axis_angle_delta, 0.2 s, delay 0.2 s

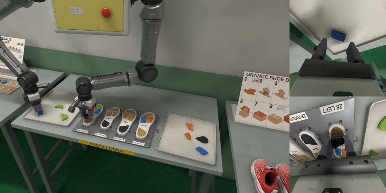R -48 76 74, 0 1 -100, 25 97 1, 35. L 23 383 53, 1 0 -100, -78 -62 0, 57. Base. Camera -895 -210 767, 83 -2 -55, 1 -100 5

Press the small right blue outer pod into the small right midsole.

right position: 0.0 -0.1 -0.4; rotation: 0.88 0.01 -0.47 0.1; gripper: 2.3
left position: 0.0 -0.1 -0.4; rotation: 0.43 0.16 0.89 0.2
base: 0.0 0.0 0.0
